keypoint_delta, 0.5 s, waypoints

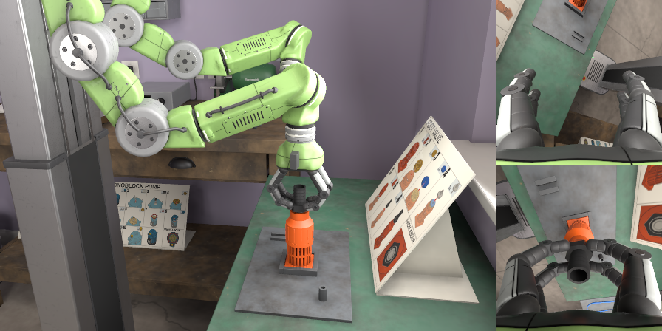R 96 415 871, 0 100 0, 94 0 -35, 20, tips 18 -20 131, 18 17 130, -18 18 130, -18 -17 130. L 84 328 1181, -16 88 -44, -94 -27 -21, 126, tips 18 74 147, 18 -74 147, -18 -74 147, -18 74 147. Base. Camera 564, -1 34 94, 100 3 0

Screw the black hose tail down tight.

R500501500494499502504499498t500496500i500503500m500503500r500497500 L500500500
